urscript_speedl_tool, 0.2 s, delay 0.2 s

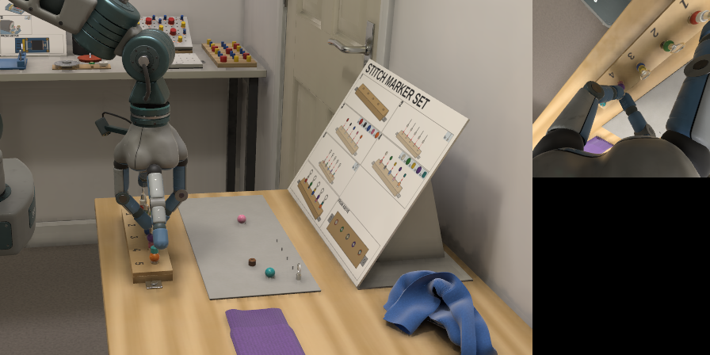R -161 509 1196, 1 100 0, 97 -1 23, 0, tips 0 -8 157, 126 0 136, 0 8 157, -126 0 136. Base. Camera 580, 1 34 94, 100 -4 0

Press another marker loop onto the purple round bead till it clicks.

speedl(in_tool([0.000, 0.000, 0.000, 0.00, 0.00, 0.00]), a=5)
rq_move(255)
set_thumb([0.000, -0.005, 0.000])
set_index([0.000, 0.000, 0.000])
set_middle([0.000, 0.000, 0.000])
set_ring([0.000, 0.000, 0.000])
set_base([0.000, 0.000, 0.00])
